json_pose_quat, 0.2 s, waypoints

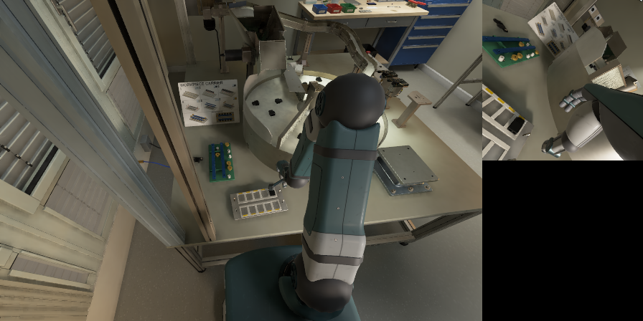R 485 -60 178, 8 -15 -99, 100 3 7, 70, tips 16 4 125, 24 89 126, 6 90 125. Base. Camera 15 166 919, 62 -5 -79, -8 -100 0
{"arm": {"position": [0.485, -0.060, 0.178], "rotation": [0.082, 0.696, 0.713, -0.028], "gripper": 0.070, "thumb": [0.016, 0.004, 0.125], "index": [0.024, 0.089, 0.126], "middle": [0.006, 0.090, 0.125]}, "base": [0.000, 0.000, 0.000]}

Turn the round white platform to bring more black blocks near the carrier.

{"arm": {"position": [0.480, -0.074, 0.231], "rotation": [0.082, 0.712, 0.697, -0.023], "index": [0.024, 0.090, 0.125]}, "base": [0.000, 0.000, 0.001]}
